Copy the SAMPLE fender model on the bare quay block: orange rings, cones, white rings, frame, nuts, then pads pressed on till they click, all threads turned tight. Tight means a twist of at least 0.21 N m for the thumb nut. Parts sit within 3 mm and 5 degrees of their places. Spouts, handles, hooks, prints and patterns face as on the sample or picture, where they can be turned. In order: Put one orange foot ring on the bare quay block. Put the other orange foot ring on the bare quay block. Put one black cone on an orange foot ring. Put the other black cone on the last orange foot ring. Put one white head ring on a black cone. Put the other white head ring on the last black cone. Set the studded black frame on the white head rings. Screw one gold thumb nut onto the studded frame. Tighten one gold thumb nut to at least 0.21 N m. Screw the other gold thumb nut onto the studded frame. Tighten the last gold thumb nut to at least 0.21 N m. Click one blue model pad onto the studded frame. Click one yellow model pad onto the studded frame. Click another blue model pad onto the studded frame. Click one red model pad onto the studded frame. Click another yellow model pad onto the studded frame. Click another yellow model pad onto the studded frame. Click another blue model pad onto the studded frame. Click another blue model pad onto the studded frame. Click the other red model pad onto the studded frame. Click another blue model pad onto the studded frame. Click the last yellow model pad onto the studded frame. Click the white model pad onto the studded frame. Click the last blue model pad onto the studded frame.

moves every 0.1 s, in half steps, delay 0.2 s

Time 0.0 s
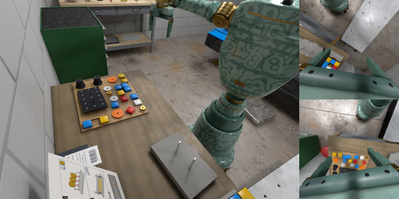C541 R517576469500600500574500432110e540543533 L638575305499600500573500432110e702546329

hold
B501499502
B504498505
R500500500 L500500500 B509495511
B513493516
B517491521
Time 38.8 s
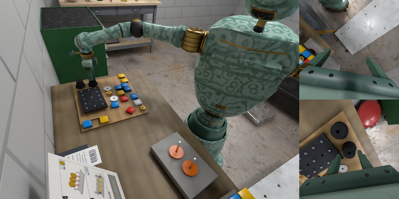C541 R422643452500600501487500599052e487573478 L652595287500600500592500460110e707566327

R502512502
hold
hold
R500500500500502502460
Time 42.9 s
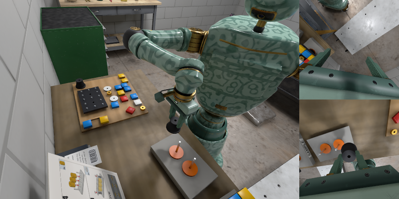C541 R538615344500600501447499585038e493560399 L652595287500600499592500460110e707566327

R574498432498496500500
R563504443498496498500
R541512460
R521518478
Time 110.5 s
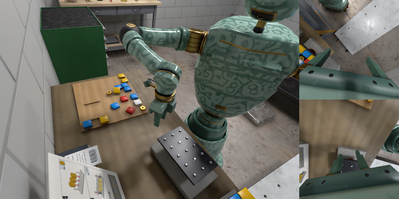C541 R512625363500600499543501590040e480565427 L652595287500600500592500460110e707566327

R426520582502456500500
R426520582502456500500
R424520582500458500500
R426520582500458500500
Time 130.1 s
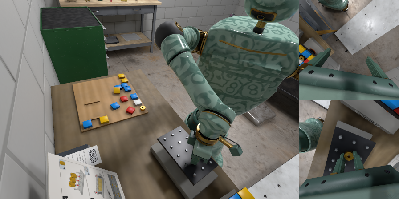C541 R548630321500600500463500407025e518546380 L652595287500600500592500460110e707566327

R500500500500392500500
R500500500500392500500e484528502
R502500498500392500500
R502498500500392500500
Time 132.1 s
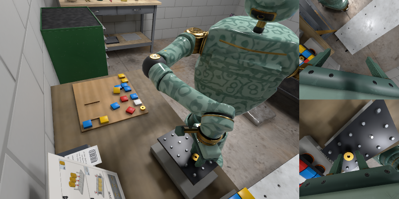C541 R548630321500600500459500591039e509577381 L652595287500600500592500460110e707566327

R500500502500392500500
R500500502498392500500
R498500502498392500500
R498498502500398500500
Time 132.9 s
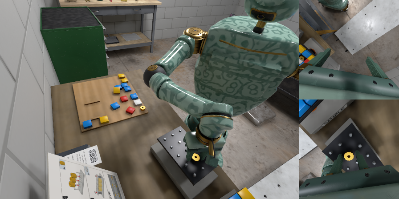C541 R548630321500600500401500487027e511587381 L652595287500600500592500460110e707566327

R502498502500606500500
R502498502500610500500
R502498502502608500500
R502498500502608500500
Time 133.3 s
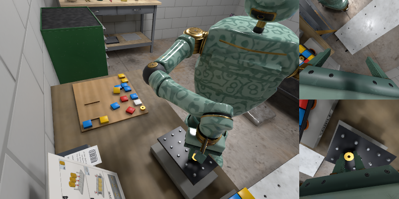C541 R548630321500600500416500555027e509581381 L652595287500600500592500460110e707566327

R502498500502608500500
R502498500502608500500
R500498500502608500500
R500498500502608500500
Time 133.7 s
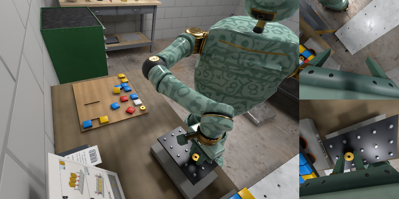C541 R548630321500600499481501598027e509575381 L652595287500600500592500460110e707566327

R500498500502608500500
R500498500502608500500
R500498500502608500500
R500498502502610500500
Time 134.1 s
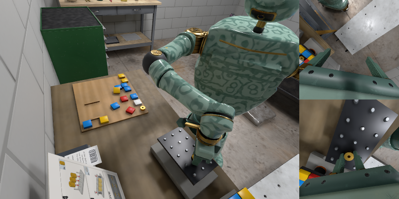C541 R548630320500600499549501587027e509569380 L652595287500600499592500460110e707566327

R500498502500608500500
R500498502500608500500
R500498502500608498500
R500498502500608498500
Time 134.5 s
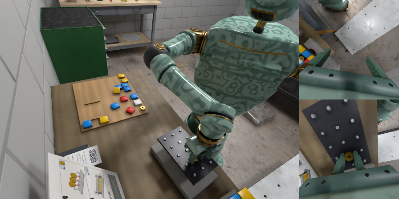C541 R548630320499600500599501515027e510563380 L652595287500600500592500460110e707566327

R500498502500608500500
R500498502500608500500
R500498502500608500500
R500500502500608500500
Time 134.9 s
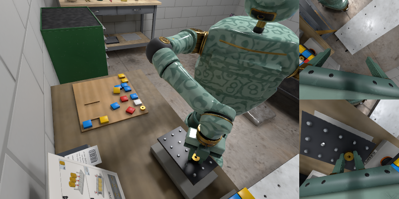C541 R548631320499600500585500448027e512557380 L652595287500600500592500460110e707566327

R500500502500608500500
R500500502500608500500
R500500502500608500500
R500500502500602500500
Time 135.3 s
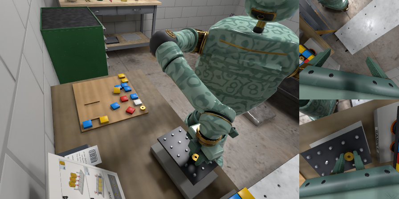C541 R548631321500600500512500401027e515550380 L652595287500600499592500460110e707566327

R500498502500564500500
hold
R500498502500504500500
hold
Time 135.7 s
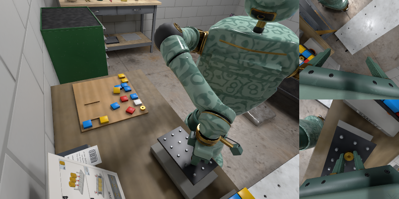C541 R548631321500600500464500407027e518546379 L652595287500600500592500460110e707566327

hold
R500498500500454500512
R500498500500410500500e486520502
R500500500500392500500
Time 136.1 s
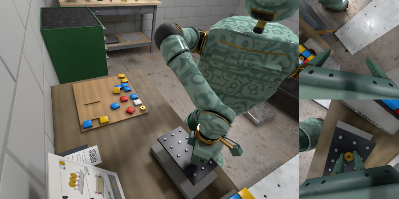C541 R548631321500600500467500406027e517548380 L652595287500600500592500460110e707566327

R500500500500392500500
R500498500500392500500
R500498500500392500500
R502500500500392500500
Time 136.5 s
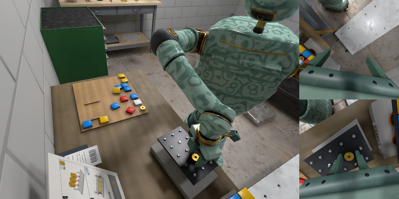C541 R548630321500600500544500410039e513554380 L652595287500600500592500460110e707566327

R502500500500392500500
R502500500500392500500
R502500500500392500500
R502500500500392500500
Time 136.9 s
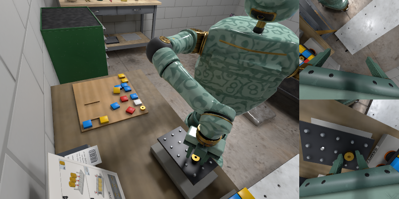C541 R548630320500600500595500469039e511561380 L652595287500600500592500460110e707566327

R502498502500392500500
R502498502500392500500e496522502
R502500502500392500500
R502500502500392500500
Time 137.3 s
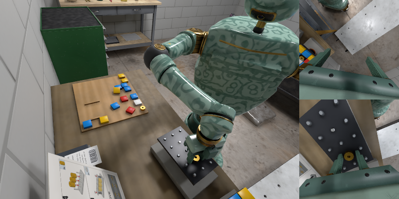C541 R548630320500600500583500556039e510567380 L652595287500600500592500460110e707566327

R502500502500392500500
R502500502500392500500
R502498504500392500500
R500498504498390500500
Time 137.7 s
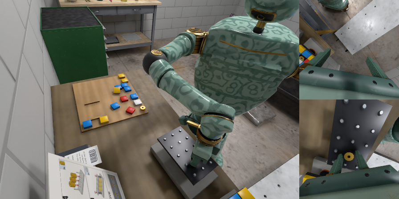C541 R549631321500600500517500599039e509573380 L652595287500600500592500460110e707566327

R500500502498390500500
R500500502500392500500
R500500502500392500500
R500500502500392500500
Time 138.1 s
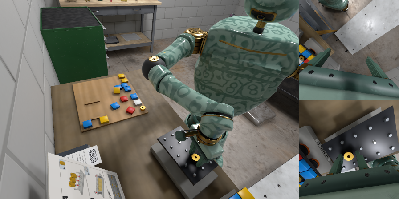C541 R548631321500600500440500580039e509579381 L652595287500600500592500460110e707566327

R500498502500392500500
R498498502498392500500
R498500502498400500500
R500500502500438500500
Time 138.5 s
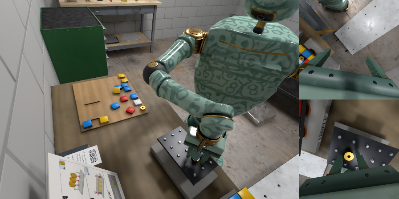C541 R548630321500600500401500512039e510585381 L652595287500600500592500460110e707566327

R500500500500484500461
R502498500500540500500
R502500500500586500500
R502500500500606500500
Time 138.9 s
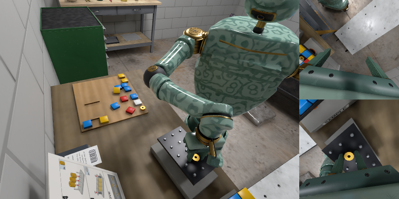C541 R548631321500600500401500490026e511586381 L652595287500600500592500460110e707566327

R502498502500608500500
R502498500502608500500
R502498500502608500500
R502498500500608500500
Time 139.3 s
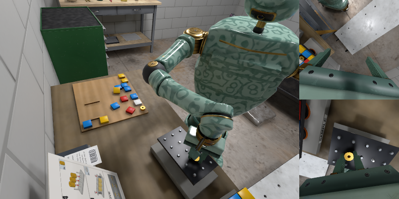C541 R548631321500600500421500562025e509580381 L652595287500600500592500460110e707566327

R502498500500608500500
R500498500500608500500
R500498500500608500500
R500498500502608500500
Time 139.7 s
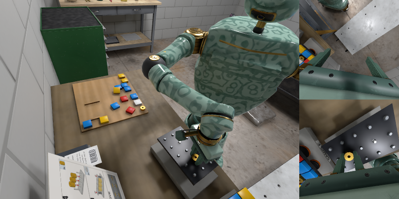C541 R548631321500600500490500599025e509574381 L652595287500600500592500460110e707566327

R500498500502608500500
R500498500500608500500
R500498502500608500500
R500498502502608500500
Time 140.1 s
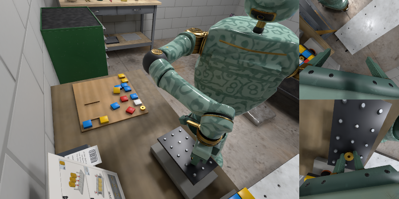C541 R548631320500600499572501570025e509568380 L652595287500600500592500460110e707566327

R500498502500608500500
R500498502500608500500
R500498502500608500500
R500498502500608500500
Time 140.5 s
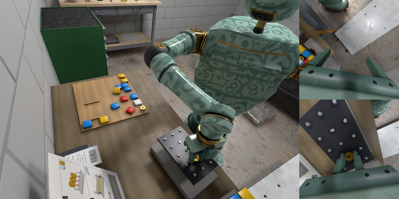C541 R548631320500600500600500507025e511562380 L652595287500600500592500460110e707566327

R500498502500608500500
R500498502500608500500
R500500502500608500500
R500500504500608500500
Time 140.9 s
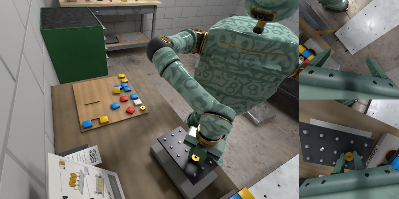C541 R548631320500600500574500433025e513556380 L652595287500600500592500460110e707566327

R500500504500608500500
R500500502500608500500
R500500502500600500500
R500498502500564500500
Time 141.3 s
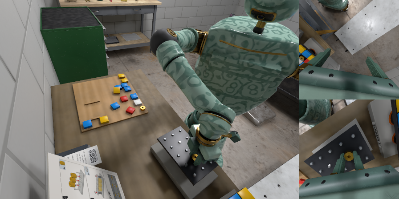C541 R548631321500600500493500400025e516549380 L652595287500600500592500460110e707566327

hold
hold
hold
R500498500500456500514
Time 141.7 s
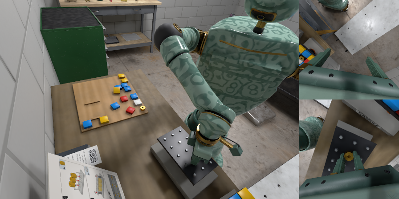C541 R548631321500600500466500406025e517547379 L652595287500600500592500460110e707566327

R500498500500410500500e483522504
R500498500500392500500
R502498500500392500500
R502498500500392500500
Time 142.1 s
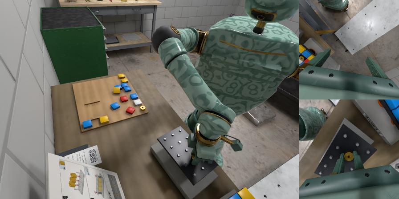C541 R548631321500600500507500400025e515551380 L652595287500600500592500460110e707566327

R502498500500392500500
R502500500500392500500
R502500500500392500500
R500500500500392500500e492526501
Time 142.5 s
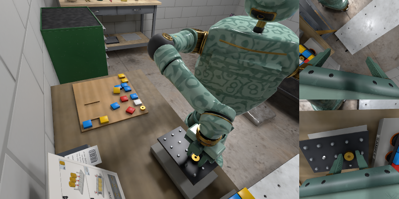C541 R548631320500600500577500436039e512558380 L652595287500600499592500460110e707566327

R502500502500392500500
R502500502500392500500
R502500502500392500500
R502500502500392500500
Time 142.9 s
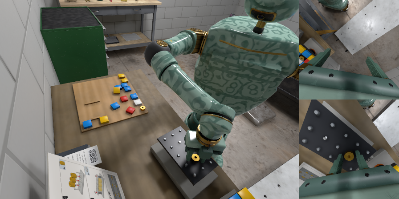C541 R548631320500600500598500521039e510564380 L652595287500600500592500460110e707566327

R502500502500392500500
R502498502500392500500
R502498502500392500500
R502500502500390500500
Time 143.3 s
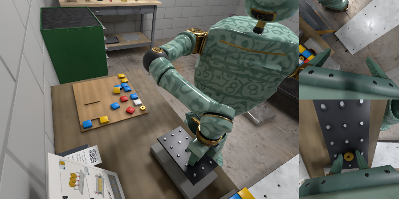C541 R548631321500600500553500585039e509571380 L652595287500600500592500460110e707566327

R500500502500392500500
R500500502498392500500
R500500502498392500500
R500498504500392500500
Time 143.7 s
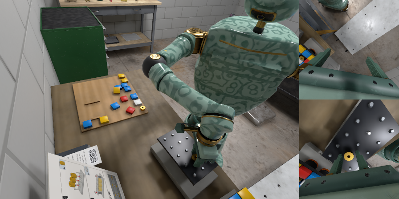C541 R548631321500600500485500599039e509577381 L652595287500600500592500460110e707566327

R500498502500392500500
R500500502498392500500
R498500502498392500500
R498500502498392500500
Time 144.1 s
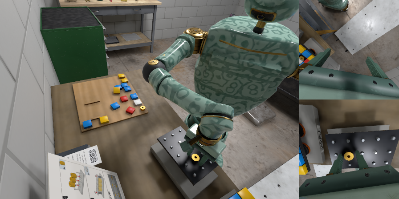C541 R548631321500600500413500550039e510583381 L652595287500600500592500460110e707566327

R500500502500398500500
R500500502500436502500
R500498500500484500461
R502498500500542500500
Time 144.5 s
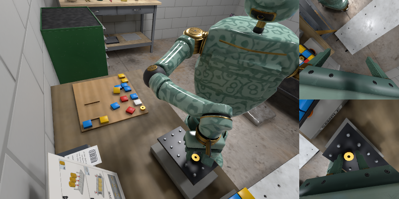C541 R548631321500600500401500487039e511588381 L652595287500600500592500460110e707566327

R502498500500588500500
R502498500500608500500
R502498500500610500500
R502498500500610500500
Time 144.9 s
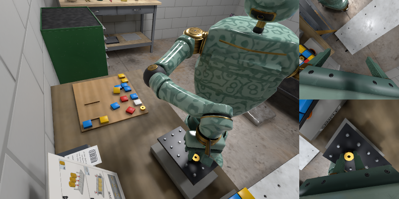C541 R548631321500600500403500525027e510584381 L652595287500600499592500460110e707566327

R502498500500610500500
R502498500502610500500
R500498500502610500500
R500498500502610500500
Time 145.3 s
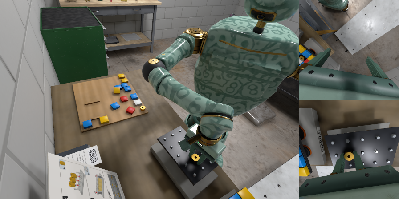C541 R548631321500600500461500592027e509577381 L652595287500600500592500460110e707566327

R500498500502610500500
R500498500502610500500
R500498500502610500500
R500498502502610500500
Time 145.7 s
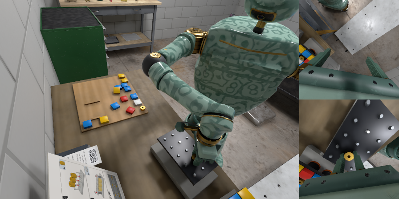C541 R548631320500600499541501591027e509571381 L652595287500600500592500460110e707566327

R500498502502610500500
R500498502500610500500
R500498502500610500500
R500498502500610500500
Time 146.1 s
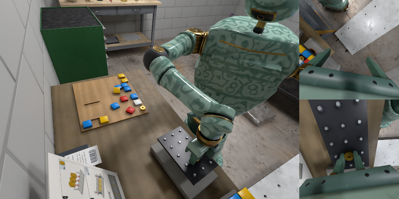C541 R548631320499600500595501532027e510565380 L652595287500600500592500460110e707566327

R500498502500602500500
R500498502500564500500
R500498502500524500500
hold
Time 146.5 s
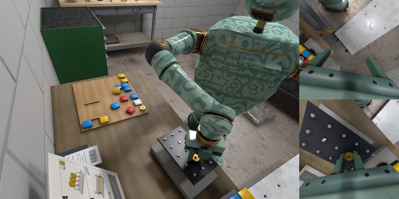C541 R548631320499600500595500468027e511560380 L652595287500600500592500460110e707566327

hold
R500498502500546500500
R500498502500584500500
R500498502500562500500
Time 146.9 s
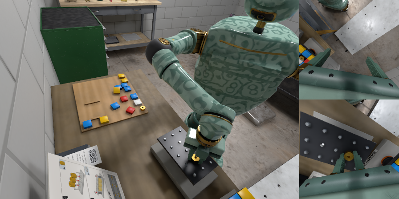C541 R548631320499600500592500460027e512559380 L652595287500600500592500460110e707566327

R500498502500522500500
hold
hold
R500498502500534500500
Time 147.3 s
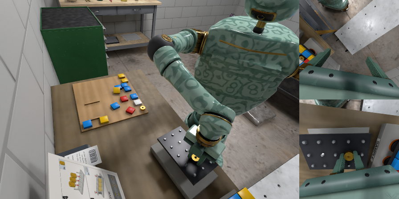C541 R548631320499600500572500430027e512557380 L652595287500600500592500460110e707566327

R500498502500560500500
R500498502500546500500
hold
hold
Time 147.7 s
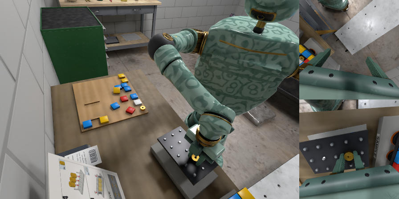C541 R548631320500600500552500414027e513555380 L652595287500600500592500460110e707566327

hold
R502498502500504500514
hold
hold
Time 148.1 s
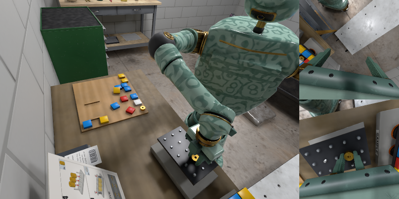C541 R548631321500600500549500413040e513554380 L652595287500600500592500460110e707566327

hold
hold
hold
R500484500
R498468504500498500500
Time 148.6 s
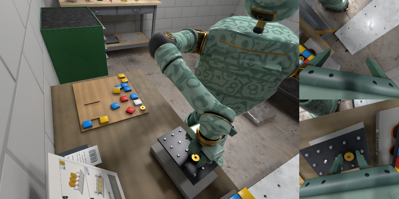C541 R548631321500600500548500412041e513554380 L652595287500600500592500460110e707566327

R487456523500490500500
R477456544500478500500
R465468560500456500500
R460486570500436500500
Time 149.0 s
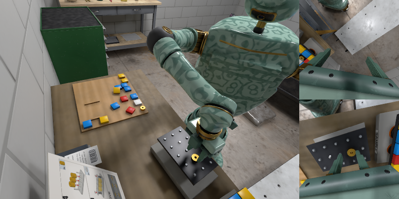C541 R545623325500600500554500416041e509550384 L652595287500600500592500460110e707566327

R460496570500426500500
R460502568502422500500
R460504568502420500500
R460506570502422500500
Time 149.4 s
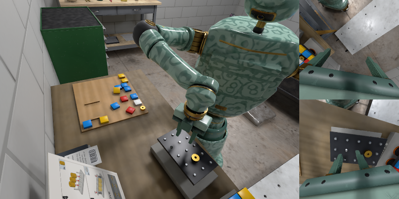C541 R536621341500600499592500461041e496552397 L652595287500600500592500460110e707566327

R462506570502422500500
R462506568502422500500
R462506568502422500500
R460506568500422500500
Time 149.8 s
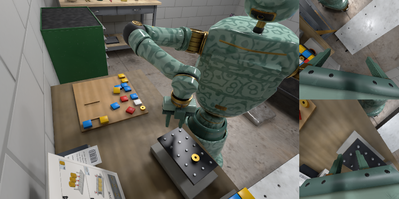C541 R529622354500600500600500510041e486558411 L652595287500600500592500460110e707566327

R460506570500420500500
R462506568502422502500
R462508568502422502500
R462510566502422500500
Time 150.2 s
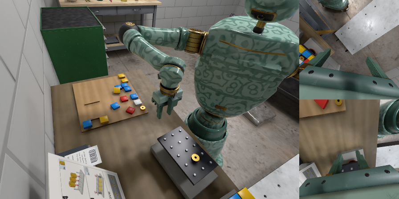C541 R521624368500600499578500563041e480564428 L652595287500600500592500460110e707566327

R462512568502422500500
R462514568500422500500
R464518566500422500500
R465520564502422502500
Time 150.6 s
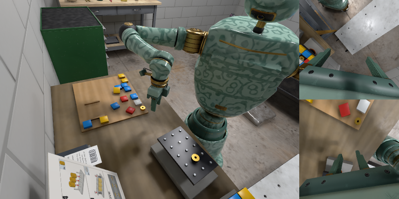C541 R512627385500600499523501597041e479569446 L652595287500600500592500460110e707566327

R465526562502422502500
R465532558500426500500
R470544553500438500500
R475552543500456500500
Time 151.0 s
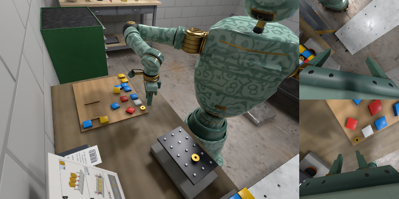C541 R505632396500600500474500597041e482572464 L652595287500600500592500460110e707566327

R485548526500476500500
R495536511500490500500
R500518504
hold
